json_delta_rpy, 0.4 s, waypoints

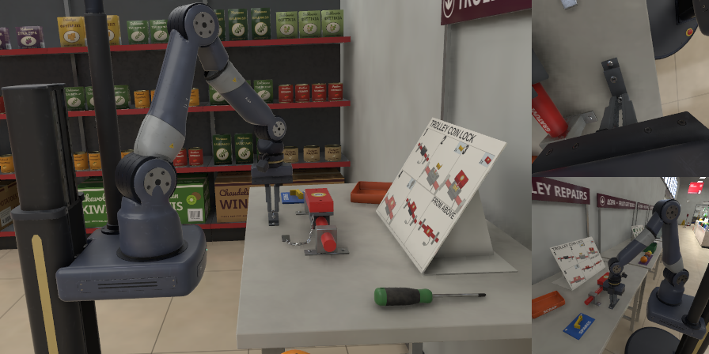R 353 224 32, 0 0 -100, -100 1 0, 9. Base. Camera 317 -1100 432, 1 97 -23, 100 -2 -4

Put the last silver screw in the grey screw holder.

{"arm": {"position": {"x": -0.2, "y": -0.3, "z": -5.7}, "rotation": {"roll": 0.0, "pitch": 0.0, "yaw": 0.1}, "grip": 0.00}, "base": {"forward": -0.1, "left": 0.1, "turn_left": 0.0}}
